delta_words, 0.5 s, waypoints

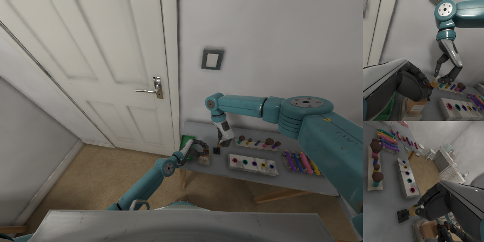R 211 554 313, 0 100 1, 49 1 -87, 7, tips 15 34 124, 21 56 125, 4 56 125. L 121 557 267, 94 34 -1, -1 1 -100, 11, tips 15 -31 124, 21 -57 125, 4 -57 125. Base. Camera 678, 0 78 63, 100 0 0

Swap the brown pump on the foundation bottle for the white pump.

R up 14 close 7t501508498i499494498m500497499 L up 16 close 11t501489497i499506498m500504498 B500500500
